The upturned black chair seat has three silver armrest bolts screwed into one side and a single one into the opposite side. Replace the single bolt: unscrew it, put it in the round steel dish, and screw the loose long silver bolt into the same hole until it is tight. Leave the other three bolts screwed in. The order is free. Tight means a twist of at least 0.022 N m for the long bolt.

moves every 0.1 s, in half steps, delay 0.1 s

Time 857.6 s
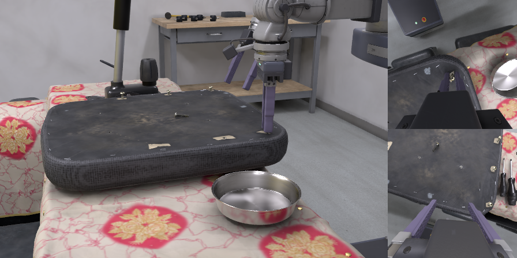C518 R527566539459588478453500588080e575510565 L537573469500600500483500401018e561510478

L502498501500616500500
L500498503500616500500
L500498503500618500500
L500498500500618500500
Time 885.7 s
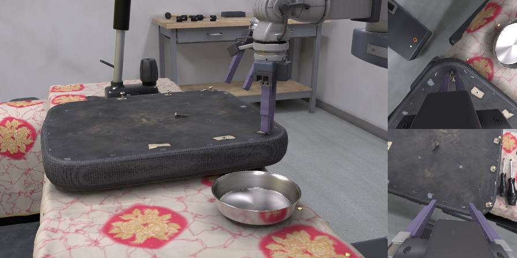C518 R527566539459588478453500588080e575510565 L538573469500600500467500406012e561510478

hold
hold
hold
R500496500 L500496500
R500494500 L500494500
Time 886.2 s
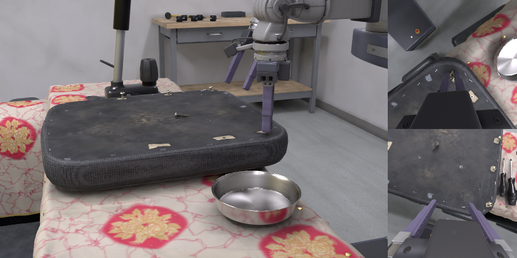C518 R527565539459588478453500588080e575510565 L538573469500600500472500404012e561510478

hold
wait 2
R502494501 L502496501
R502486501e502488501 L502486501e502488501
R500476500e500478500 L502476501e502478501
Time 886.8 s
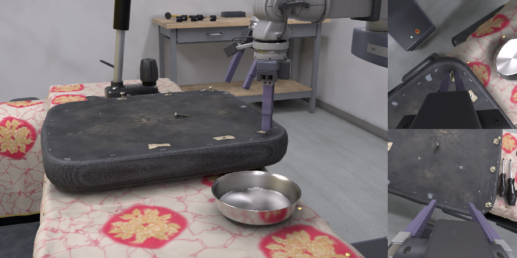C518 R527565539459588478453500588080e575509565 L538572469500600500471500404012e561509478

R500474500e500476500 L499474502e500476500
R500484500 L499484502
hold
hold
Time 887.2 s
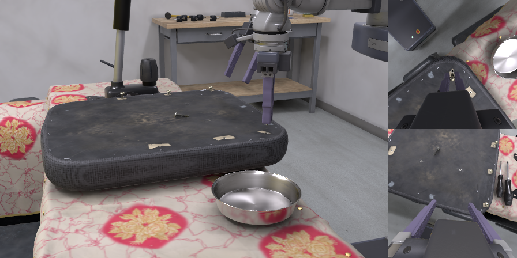C518 R527561539459588478453500588080e575506565 L537568469500600500471500404012e561506479

hold
hold
R494492498498500503500 L499498489498516503500
R488488493497500508500 L495496476496530505500
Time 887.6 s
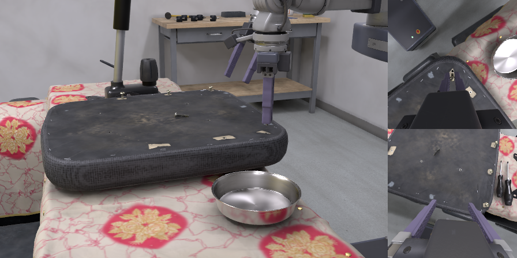C518 R526561539458588477453500588080e575506565 L537568469499600499468499405012e561506478

R483486492496500509500 L493498470495536506500
R484488491496500509500 L493498470495538506500
R483488492496500509500 L493498470494538505500
R486486492496500509500 L495496471492538504500
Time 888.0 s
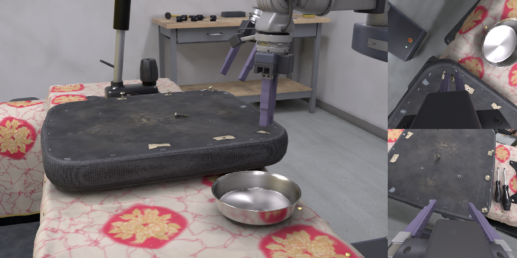C518 R523558537452584475453500588080e575506565 L536568462495600497444494417012e562506474

R485484493496500509500 L495496471492538504500
R485484493494500508500 L495496471492538504500
R485484493494500508500 L492496471492536504500
R486484492496500509500 L493496472492536504500
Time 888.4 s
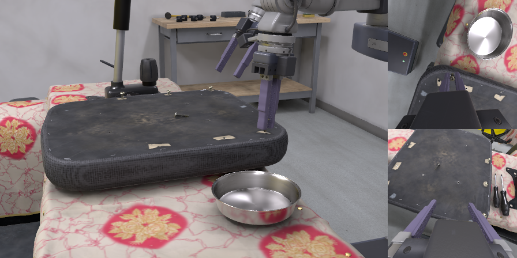C518 R520556535447580472453500588080e575505565 L534568456491599493424488436012e563505471

R486486492496500509500 L495496471492536504500
R486484492496500509500 L495496471492536504500
R485484493496500509500 L493496472490536503500
R485484493496500509500 L492496471490538503500
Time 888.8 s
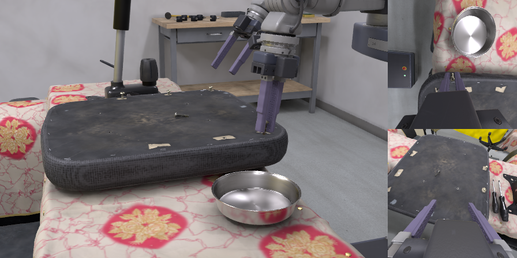C518 R517553534442576469453500588080e575505565 L533567450486599490410483459012e564505467

R488484493496500509500 L493496472489536501500
R488482493496500509500 L495496471489536501500
R488482493494500508500 L495494471489536501500
R486482495494500508500 L493494470489536501500
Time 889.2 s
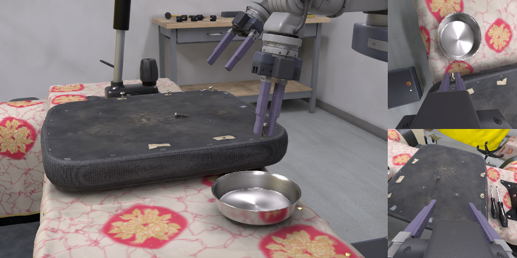C518 R514550532438571467453500588080e575506565 L532567444482597487403480486012e565506464

R486482495496500509500 L493494472489536501500
R488482493496500509500 L493494472487536500500
R488480493496500509500 L493494472487536500500
R489480494496500509500 L495492471487536500500
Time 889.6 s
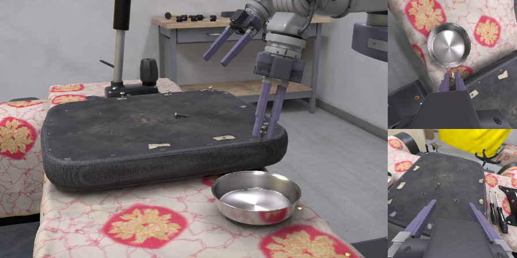C518 R511547531433565464453500588080e575506565 L530566438478596484403480513012e566506460

R489480494496500509500 L495492471487534500500
R489480494496500509500 L493492472486534499500
R489482494496500509500 L493494472486536499500
R489480494494500508500 L493494472486536499500
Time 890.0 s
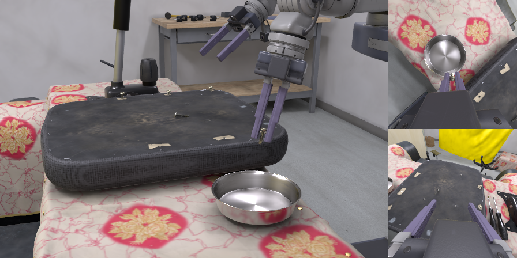C518 R509543529429560463453500588080e575505565 L529565432473595481410482539012e567505457

R489480494494500508500 L495492471486534499500
R490480497496500509500 L495492471483534499500
R490480497496500509500 L495492474484534498500
R491480496496500509500 L495492474484534498500
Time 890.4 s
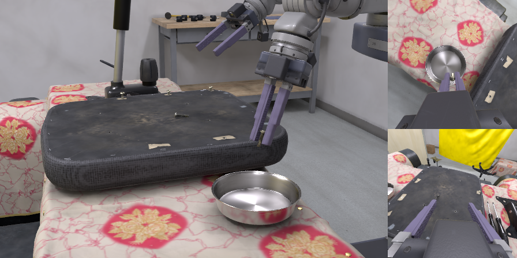C518 R506540528426554460453500588080e575505565 L527564425469593478423489562012e568505453

R491478496496500509500 L495492471484534498500
R491480496496500509500 L496492472484532498500
R492482497495500506500 L496492479486526499500
R496486499496500505500 L495494486488520499500
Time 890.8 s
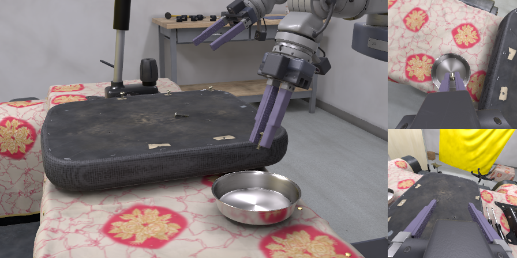C518 R504536527423548459453500588080e575505565 L526562420465591476439498579012e568505449

L498496493
hold
hold
R500498500
R500506500e501508498 L502506501e501508498
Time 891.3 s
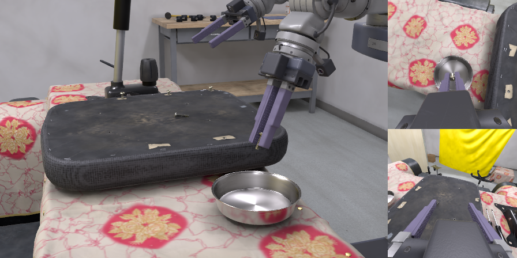C518 R504535527422547458453500588080e575505565 L526562419465590475442500582012e569505449

R500520500e501524498 L500522500e501524498
R502538501e500538500 L500538500e500538497
R502550501e498546499 L500552500e495546496
R499560502e497548498 L502560501e492548494
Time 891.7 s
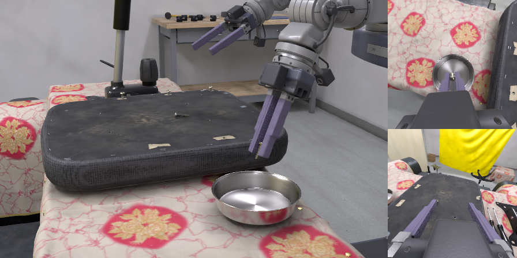C518 R504542527422547459453500588080e575512565 L526569419465590475442500581012e568512449

R499556502e497546498 L502556501e495546496
R500550500e498546499 L500554500e497546498
R502548501e501546498 L500552500e498546499
R502548501e500546500 L499552502e498546499
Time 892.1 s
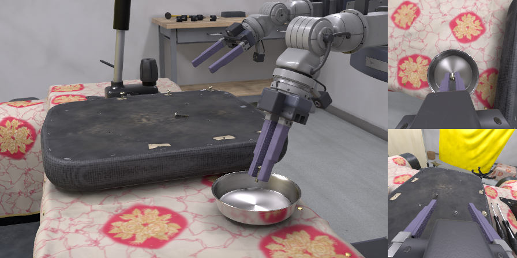C518 R504553527423549459453500588080e574522565 L526579419466591476442500581012e568522448

R500542503e502546501 L500546503e503546502
R502528501e504538501 L500532503e506538505
Re503518500 L502514501e506518502
R500500500 Le501504498
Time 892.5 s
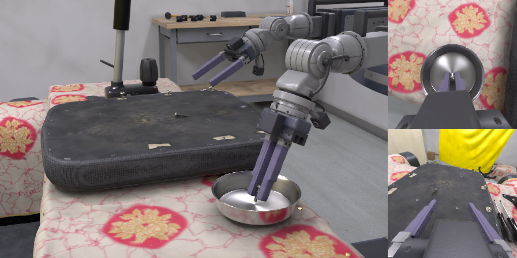C518 R504559527422547458453500588080e575530565 L526586419465590475442500581012e569530449

R499496502500500500500
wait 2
L500498500500502500512
hold
L500498500500500500500
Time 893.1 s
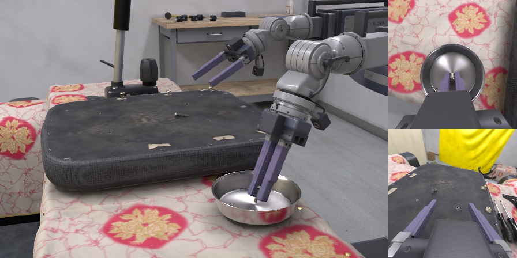C518 R504559527422547458453500588080e575530565 L526586419465590475443500582012e569530449

hold
hold
hold
hold
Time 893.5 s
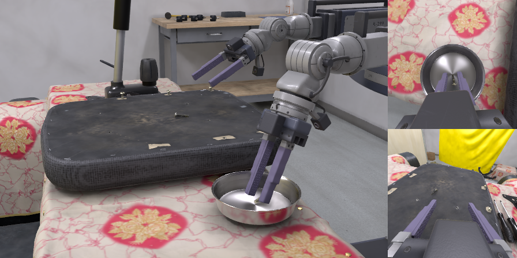C518 R504559527422547458453500588080e575530565 L526586419465590475442500582024e569530449

hold
R502496501 L502496501
R502486501e501488498 L502486501e502488501
R500470500e501472498 L502470501e500472500
R500454500e500460500 L499454502e502460501
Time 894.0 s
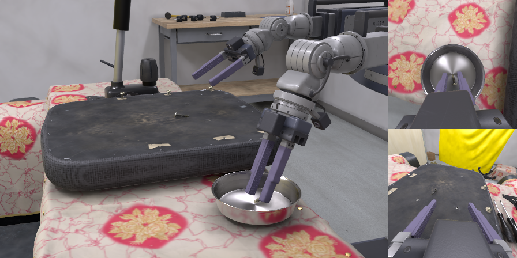C518 R504558527422547458453500588080e575527565 L526585419465590475442500582024e569527449

R502444501e503454500 L499442502e505454504
R502440501e504454501 L500438500e506454505
R500442500e502454501 L502440501e506454505
R500444500e502454501 L502442501e503454502
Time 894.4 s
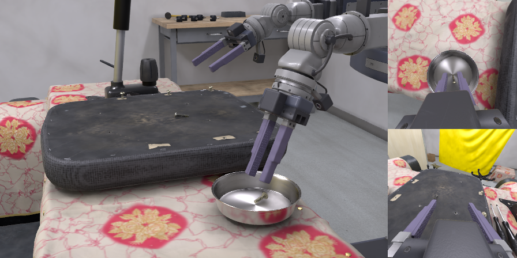C518 R504547527422546458453500588080e575517565 L526574419463589474442500582024e569517449

R499448502e500454500 L500446500e500454500
R500458503e497454498 L500456500e494454495
R502476501e497472498 L500472500e494472495
hold
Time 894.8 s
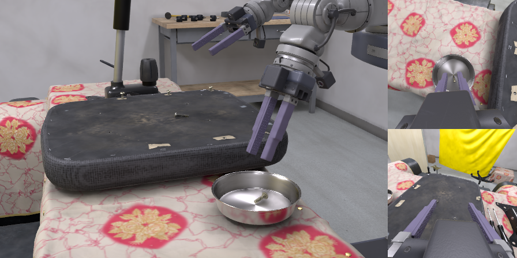C518 R504538527422547458453500588080e575508565 L526565419465590475442500582024e569508449

hold
hold
hold
R489520481501506488460
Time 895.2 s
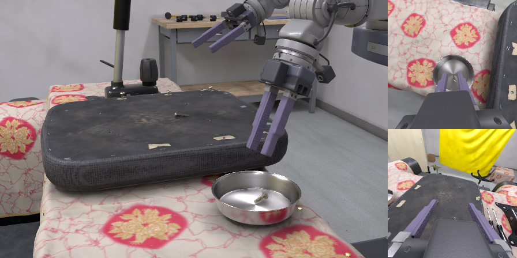C518 R504538527422547458453500588080e575508565 L526565419465590475442500582024e569508449

R479542461504512475460
R472552451505516471460
R475550453506518469460
R480548457506518469460
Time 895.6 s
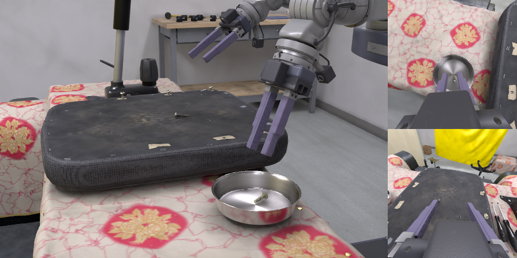C518 R500546519428560466461505592065e565508552 L526565419465590475442500582024e569508449

R483544459506518472462
R485542461506518472500
R486540459508520473500
R486536462508520473500
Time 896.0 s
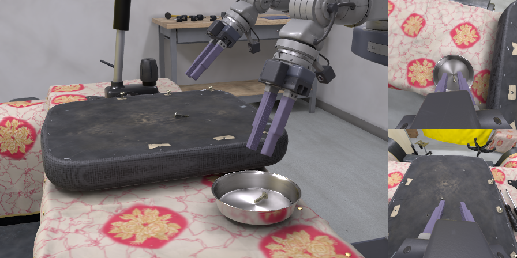C518 R496556510438575478475507597029e554508536 L526565419465590475442500582024e569508449

R490534464509520474500
R491530466509522474500
R493526467511522476500
R495520474509518482500
